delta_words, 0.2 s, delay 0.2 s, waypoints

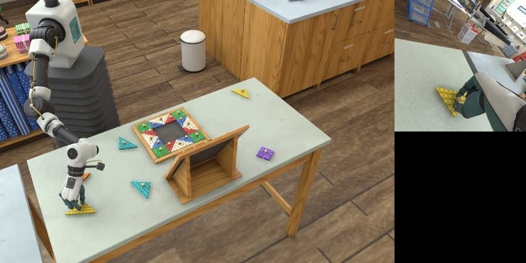R -494 1156 834, 0 100 0, -31 0 -95, 4, tips 15 32 125, 16 57 127, 7 43 74, -10 40 66, -22 39 59. Base. Camera 1182, -2 68 74, 100 2 0

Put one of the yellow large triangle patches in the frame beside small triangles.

R right 1 up 10 away 1 tipaway 0 close 4t500508498i501492497m500500497r500500497l501500497 B500500500
